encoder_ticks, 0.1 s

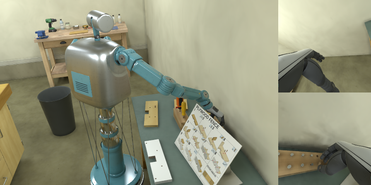R joints -6 65 -11 61 33 -50 84, 278 -743 69, 0 0 -100, 9 -100 0, 19, tips 15 30 125, 24 64 125, 6 63 125. L joints 39 43 -35 128 34 -97 50, 444 218 293, 0 0 -100, -100 0 0, 96, tips 15 12 123, 21 -106 124, 4 -106 125. Torso joints 435. Base. Camera -1029 -1204 1055, 67 57 -47, 61 -79 -8
1984,2789,1927,2738,2429,1484,3006,19,15,30,125,24,64,125,6,63,125,2489,2540,1646,3506,2431,940,2611,96,15,12,123,21,-106,124,4,-106,125,435,0,0,2048

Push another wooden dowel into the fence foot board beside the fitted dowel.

2013,2765,1915,2705,2410,1499,2996,19,16,30,125,24,64,126,6,63,125,2489,2540,1646,3506,2431,940,2611,96,15,12,123,21,-106,124,4,-106,125,435,0,0,2048
